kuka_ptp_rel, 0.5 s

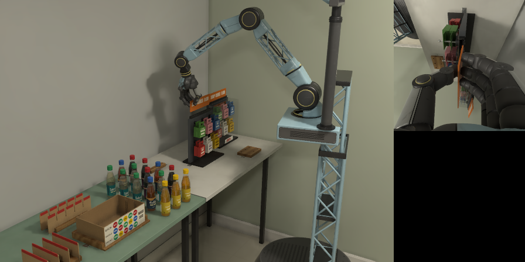R joints 1 34 0 92 -17 63 22, 733 -83 1184, -15 -25 -96, 96 -26 -8, 0, tips 0 -10 174, 30 11 173, 0 11 172, -30 11 173. Torso joints 663. Base. Camera -190 2467 1901, 32 -90 -31, -94 -33 0

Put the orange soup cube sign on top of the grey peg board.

PTP_REL {A1 -0.06, A2 0.34, A3 -0.03, A4 0.05, A5 -0.03, A6 -0.34, A7 0.14}
